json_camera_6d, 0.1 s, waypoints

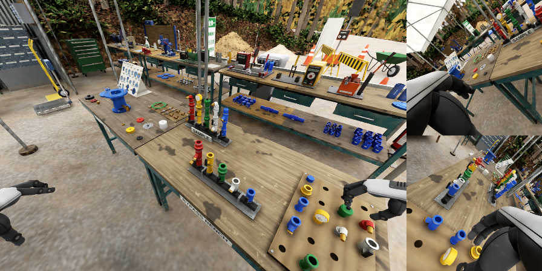R 461 211 435, -1 79 61, -65 -47 60, 42, tips 15 18 124, 24 75 126, 7 75 125. L -431 198 382, -1 60 80, 3 80 -60, 96, tips 15 12 123, 21 -106 124, 4 -106 125. Base. Head -8 38. Camera 620, 0 -79 -61
{"right": {"position": [0.461, 0.211, 0.435], "rotation": [-0.760, 0.392, -0.518, -0.649, -0.472, 0.596], "gripper": 0.042, "thumb": [0.015, 0.018, 0.124], "index": [0.024, 0.075, 0.126], "middle": [0.007, 0.075, 0.125]}, "left": {"position": [-0.431, 0.198, 0.382], "rotation": [0.999, -0.020, 0.030, 0.035, 0.797, -0.603], "gripper": 0.096, "thumb": [0.015, 0.012, 0.123], "index": [0.021, -0.106, 0.124], "middle": [0.004, -0.106, 0.125]}, "base": [0.000, 0.000, 0.000], "head": [-0.139, 0.661]}

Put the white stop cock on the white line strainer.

{"right": {"position": [0.531, 0.283, 0.441], "rotation": [-0.719, 0.424, -0.550, -0.695, -0.442, 0.567], "gripper": 0.042, "thumb": [0.015, 0.018, 0.124], "index": [0.023, 0.074, 0.126], "middle": [0.006, 0.074, 0.126]}, "left": {"position": [-0.431, 0.198, 0.381], "rotation": [0.999, -0.020, 0.031, 0.035, 0.796, -0.604], "gripper": 0.096, "thumb": [0.015, 0.012, 0.123], "index": [0.021, -0.106, 0.124], "middle": [0.004, -0.106, 0.125]}, "base": [0.000, -0.001, 0.001], "head": [-0.126, 0.660]}
